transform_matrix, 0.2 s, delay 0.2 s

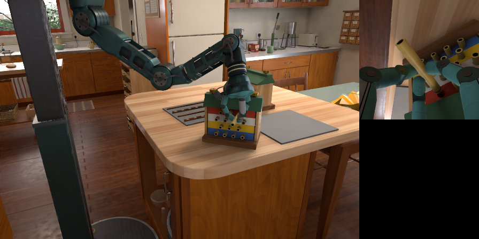R 492 -370 1049, 13 13 -98, 27 95 16, 12, tips 0 -13 149, 16 9 151, -10 6 149. Base. Camera 2 -1070 1377, 34 87 -37, 93 -38 -3
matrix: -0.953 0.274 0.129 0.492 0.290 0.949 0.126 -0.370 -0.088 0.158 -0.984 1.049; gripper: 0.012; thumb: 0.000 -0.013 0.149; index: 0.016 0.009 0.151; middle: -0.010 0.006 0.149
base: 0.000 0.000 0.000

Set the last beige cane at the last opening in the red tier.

matrix: -0.953 0.272 0.135 0.495 0.288 0.949 0.124 -0.368 -0.095 0.157 -0.983 1.050; gripper: 0.000; thumb: 0.000 -0.009 0.147; index: 0.002 0.001 0.144; middle: -0.002 0.001 0.144
